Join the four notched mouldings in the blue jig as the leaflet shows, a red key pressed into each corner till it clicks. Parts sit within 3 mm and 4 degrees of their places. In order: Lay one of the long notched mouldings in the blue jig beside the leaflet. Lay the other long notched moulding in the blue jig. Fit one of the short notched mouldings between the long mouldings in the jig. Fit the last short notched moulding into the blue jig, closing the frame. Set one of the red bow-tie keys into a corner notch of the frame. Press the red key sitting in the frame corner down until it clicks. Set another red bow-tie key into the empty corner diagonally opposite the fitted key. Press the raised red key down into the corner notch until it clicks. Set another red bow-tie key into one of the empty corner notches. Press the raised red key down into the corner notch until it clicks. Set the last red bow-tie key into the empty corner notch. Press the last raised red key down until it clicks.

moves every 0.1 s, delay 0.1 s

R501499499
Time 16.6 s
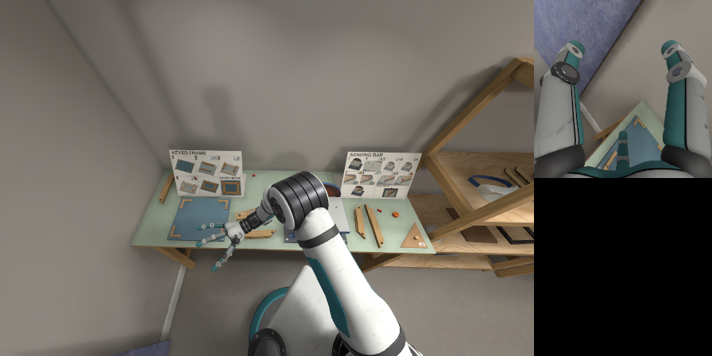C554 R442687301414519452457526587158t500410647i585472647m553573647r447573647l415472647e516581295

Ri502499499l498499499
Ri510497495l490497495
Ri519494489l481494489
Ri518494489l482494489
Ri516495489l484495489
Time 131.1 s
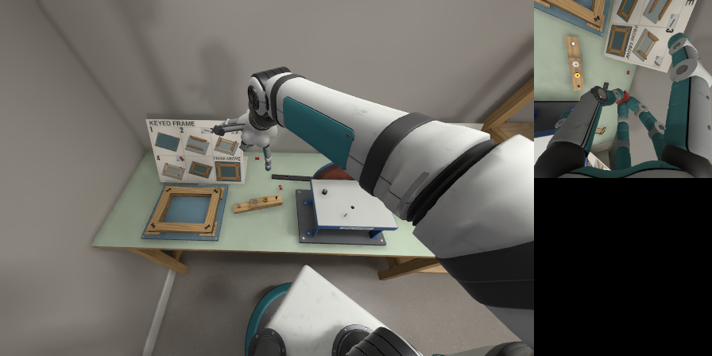C554 R480597357476586545562477576008t500488647i593470643m507510647r493509647l407470643e544531242

R441534507495500503500
R446543507492501501500
R454551506489502498500
R465560505487503495500
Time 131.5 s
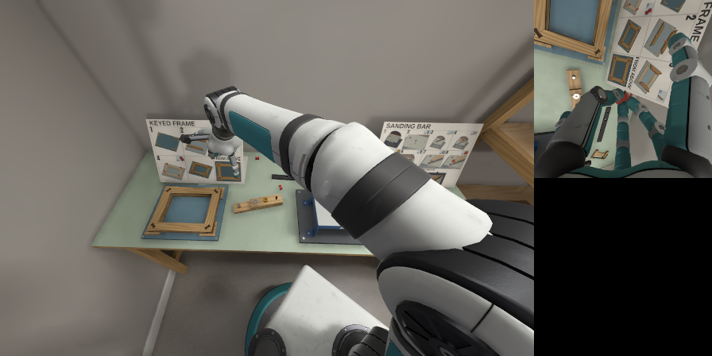C554 R456613360474589537563487577008t500488647i593470643m507510647r493509647l407470643e530539258

R475564504485504493500
R482565503484505492500
R485564503485506491500
R486560502487505492500
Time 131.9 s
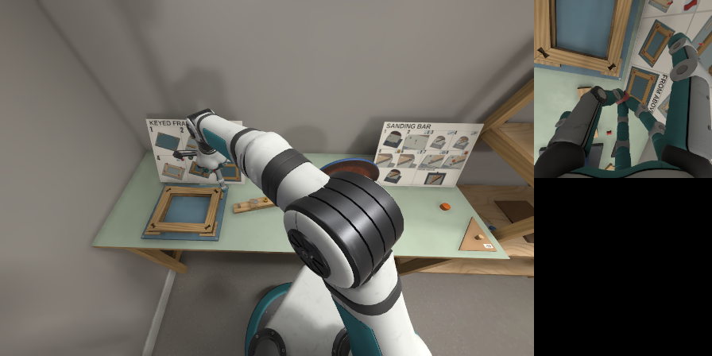C554 R446641361487598517567496574008t500488647i593470643m507510647r493509647l407470643e514556274

R488555501490504493500
R492544500493503495500
R495533500495502496500
R497522500497501498500
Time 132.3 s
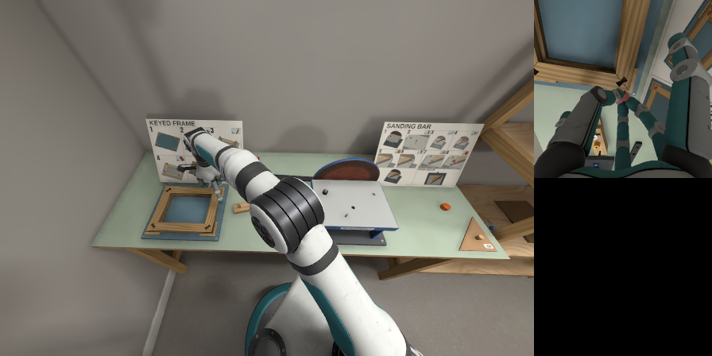C554 R442663361497600503571500570008t500488647i593470643m507510647r493509647l407470643e506573283

R499515500498500498500
R500509500
R500505499
R500502499500500500500
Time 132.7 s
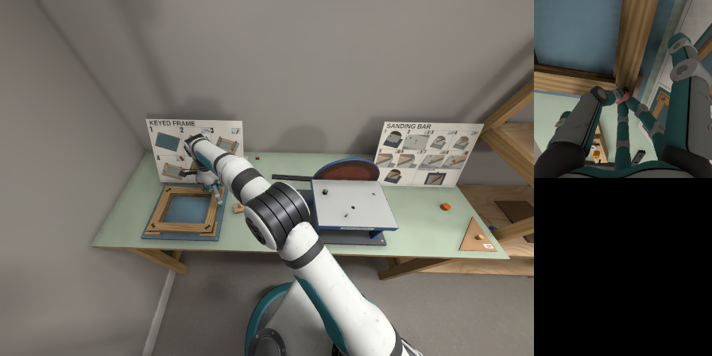C554 R441669361500600500571500570008t500488647i593470643m507510647r493509647l407470643e504578285

hold
hold
hold
hold
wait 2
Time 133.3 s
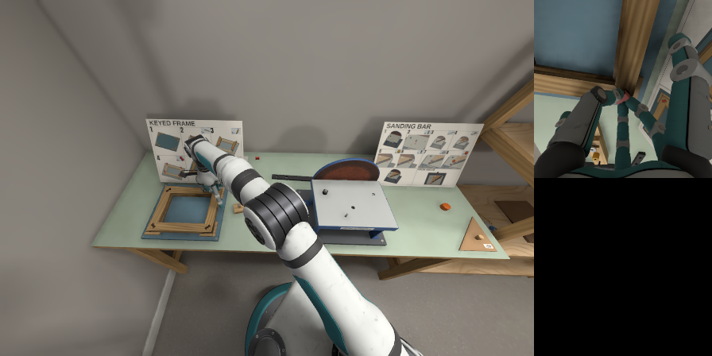C554 R441669361500600500571500570008t500488647i593470643m507510647r493509647l407470643e504578285

hold
R502499499
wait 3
R501501499500498500500
R501502500500497500500
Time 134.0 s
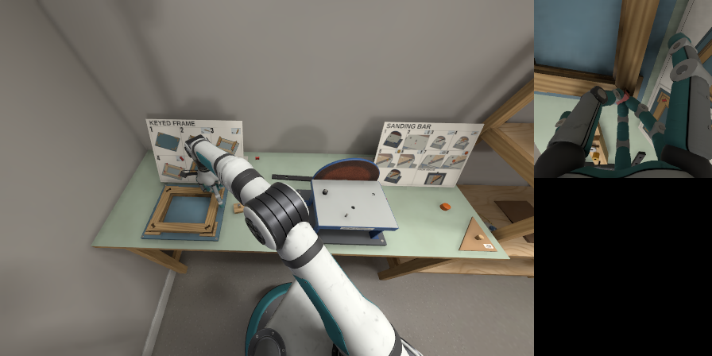C554 R441670361500600500571500571008t500488647i593470643m507510647r493509647l407470643e504578285

R501502500
R501502499
R501503499t501507496r499496498
R500503499
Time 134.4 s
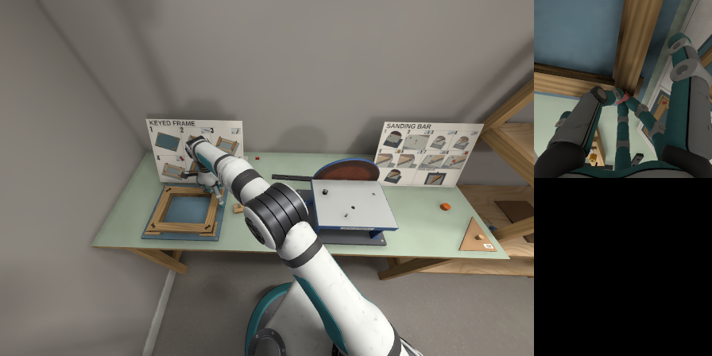C554 R441671362500600500570500572008t500488647i593470643m507510647r493509647l407470643e504579286

R500502499
hold
R501501499
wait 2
R501500499t500503498m500497498r500498499
Rt500501500m500500501r501500500
Rt500499500m500501500r500501500
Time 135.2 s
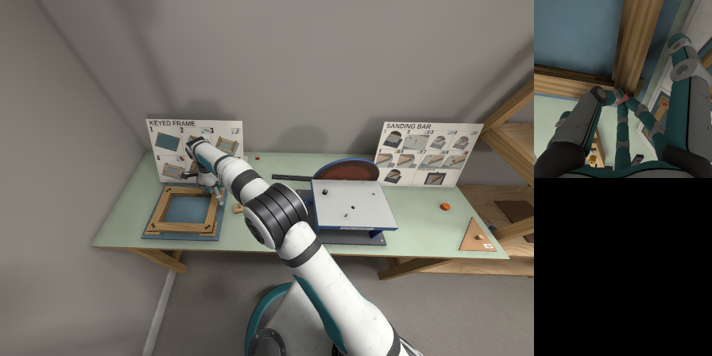C554 R441672362500600500570500572008t500488647i593470643m507510647r493509647l407470643e503580286

Rm501501500r499501500
R501500499t500499500
Rt500498500m501501500r498501500
Rt500494500i501500499m504504500r496505500l499500499
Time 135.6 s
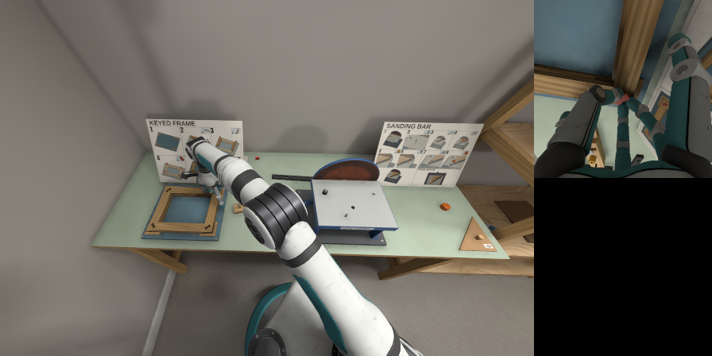C554 R441672362500600500570500572010t500487647i593470643m508511647r493511647l407470643e504579286

Rt500492500i510497494m505506500r494507500l490497494
Rt500492500i515495491m505506500l488496493
Rt500494500i514495490m502503500r498502500l489496493
Ri510497492m500500501l490497492
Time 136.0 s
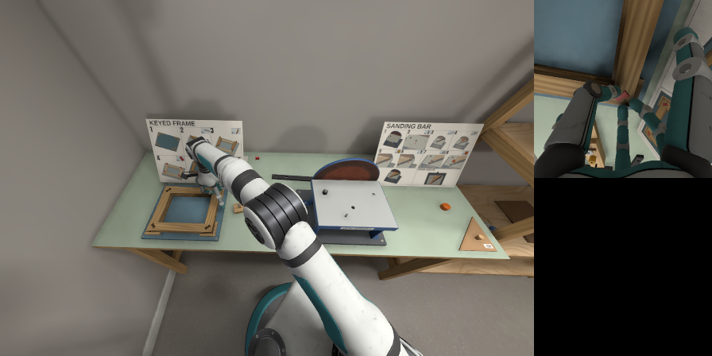C554 R441672362500600500570500572025t500479646i604466636m512517646r488516646l397467637e504579286

Rt500502499m499498499r501499499l492497493
R501498499t500505498i502499498m498496498r502497498l496499496
R503495501503500497500t500503499i501500499m499499498r501499499l498499498
R505491503505500495500t500497501i501500499m502503501r498503501l499500499
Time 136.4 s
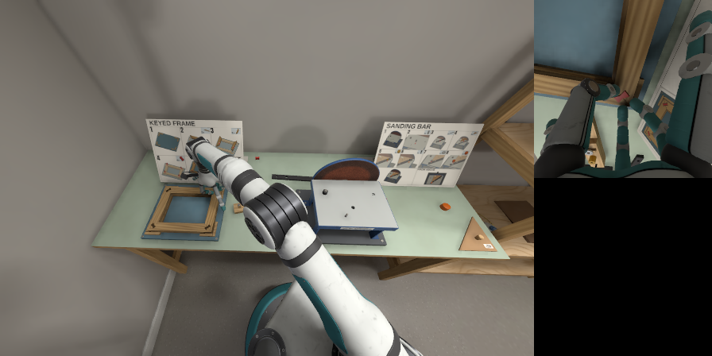C554 R441671362501600500570499572021t500481645i611464631m511514645r489515645l389464631e503579285

R508493506507500494500t500493502i502500498m504507502r496506502l498499499
R510497508507500494500m504506501r496506501
R507500505504500496500
R503501502r499502500
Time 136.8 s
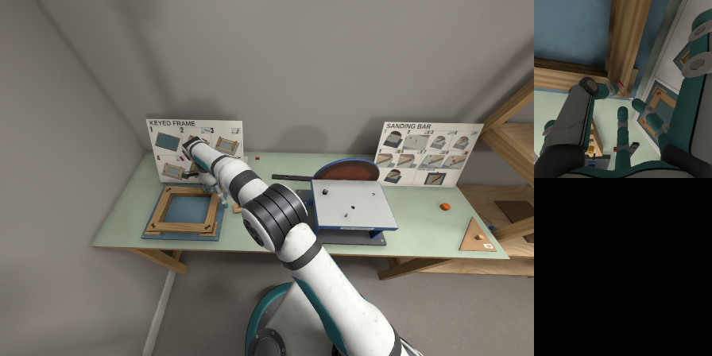C554 R444670365509599509569487571033t500475647i612464629m514520646r485520646l387463629e503578285

R502504500
R502506500
R501508499t500499500
R502511499
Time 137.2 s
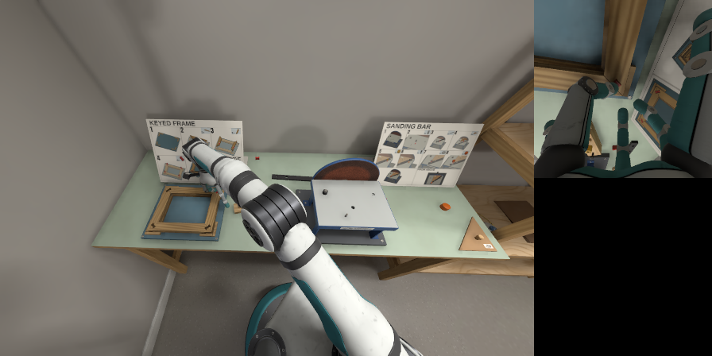C554 R444671366509599510569487571034t500476646i613464629m515521646r485521646l387463629e503579285

R502512500t500497501
R503512501t500495503
R503511501t500494504
Rt500493504
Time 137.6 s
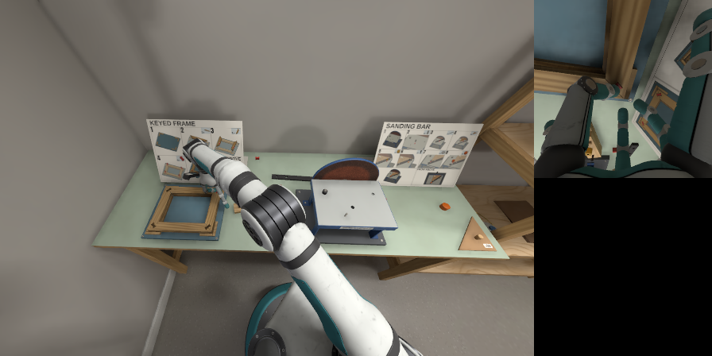C553 R444672366508599509569488571033t500478644i613464629m515521646r485521646l387463629e502580286

Rt500492505
Rt500491505
R504507501t500493504m500499500r501499500
R506489500504501501500t500499503m498496500r503496500
R508466499507502504500t500500502
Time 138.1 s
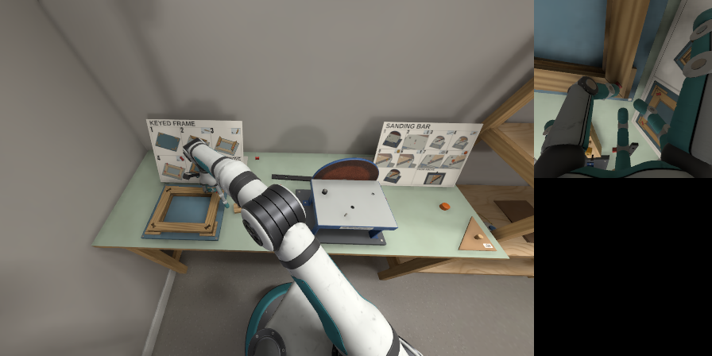C554 R445670366508599510570487571033t500475646i613464629m515520646r486520646l387463629e504577284

R512445498511504507500t500504500m497497500r503496500
R515437497513506510500t500504498i500500501m498498499r501498499
R516436496514508513500t500501500m499500500r500499500
R517435497515508514500m500499500r500499500
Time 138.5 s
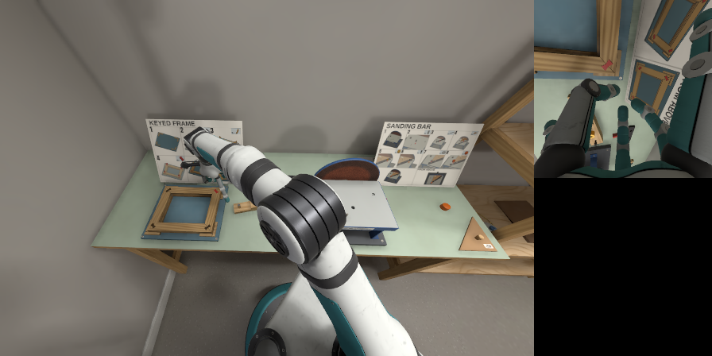C554 R450646365495596528577486562025t500479646i613464629m512517646r488516646l387463629e515554272

R519434497514509514500t500507497i496501503m496495497r504495497l502501502
R521435497512510514500t500500501i500499500m500500501r500500501l500501500
R528440497509511512500t500501500i501499499m500499500r501500500
R538445497505512510500t500505498i498501502m497496498r503496498l503501502
